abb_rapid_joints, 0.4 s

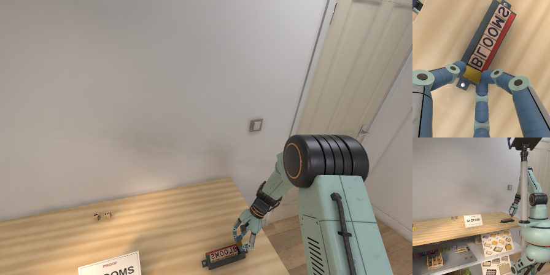R joints 20 32 114 36 47 -51, 384 -43 881, -8 45 -89, 100 4 -7, 16, tips 0 -31 148, 6 5 145, -7 5 146. Torso joints 285. Base. Camera 61 187 1566, 86 -22 -46, -25 -97 0
MoveAbsJ [19.9,32.5,114.1,35.9,47.2,-50.7], vmax, fine, tool0;
g_MoveTo 15.7;
Set_thumb [0.0,-31.4,147.7];
Set_index [5.9,4.9,145.4];
Set_middle [-6.8,5.2,146.0];
Set_torso [284.9];
Set_base [0.0,0.0,0.0];

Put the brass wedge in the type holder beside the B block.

MoveAbsJ [19.7,34.7,114.1,37.3,44.7,-52.3], vmax, fine, tool0;
g_MoveTo 1.1;
Set_thumb [0.0,-21.0,144.7];
Set_index [0.2,-0.7,141.5];
Set_middle [-0.8,-0.4,142.0];
Set_base [0.0,0.2,0.0];
